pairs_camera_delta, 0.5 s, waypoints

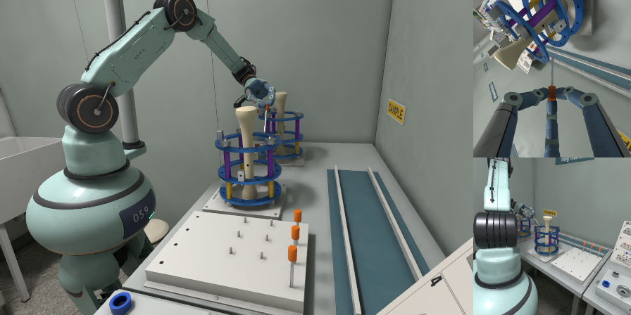R 101 -173 857, 29 66 -69, 90 6 44, 9, tips 0 -14 146, 11 7 146, -10 5 145. Base. Camera 349, -6 -94 -33

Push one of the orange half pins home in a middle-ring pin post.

position x=-22 y=+84 z=+59 rotation rx=-26.3 ry=-18.9 rz=+15.7 grip=-9 thumb thumb_x=+0 thumb_y=+10 thumb_z=-5 index index_x=-10 index_y=-9 index_z=-7 middle middle_x=+8 middle_y=-6 middle_z=-5 | base forward=+0 left=+0 turn_left=+0.0
